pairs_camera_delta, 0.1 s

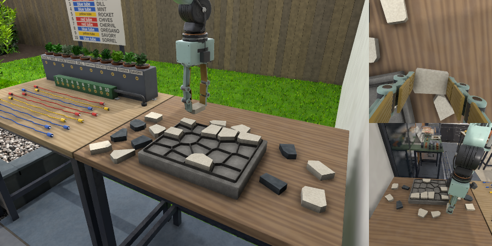R 46 -82 1014, 3 89 45, 76 -32 57, 66. Camera 472, -2 -90 -44

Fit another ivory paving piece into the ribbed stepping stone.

position x=-22 y=+6 z=-48 rotation rx=-0.9 ry=-16.5 rz=-7.3 grip=-11
